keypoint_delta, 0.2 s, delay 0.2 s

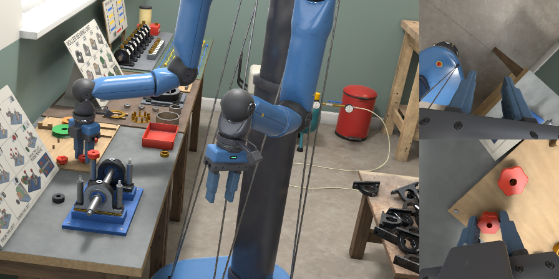R -326 811 1585, 0 100 0, -82 0 58, 34. L 85 653 1132, -8 99 -11, -90 -12 -42, 40. Base. Camera 832, 4 41 91, 100 -9 0

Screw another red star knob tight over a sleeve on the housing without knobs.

R500496500492499506507499494 B500500500
